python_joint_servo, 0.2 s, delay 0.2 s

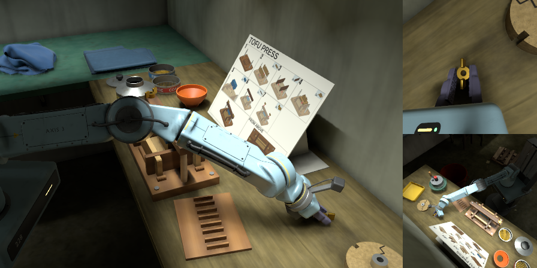R joints -12 77 -33 44 57 28 135, 903 25 17, 71 5 -70, 6 -100 0, 22. Torso joints 505. Camera 644 -637 669, -4 84 -54, 100 5 0
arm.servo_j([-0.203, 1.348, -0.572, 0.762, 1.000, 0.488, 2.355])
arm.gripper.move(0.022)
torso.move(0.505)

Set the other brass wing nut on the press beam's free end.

arm.servo_j([-0.212, 1.312, -0.587, 0.782, 0.982, 0.515, 2.361])
arm.gripper.move(0.000)
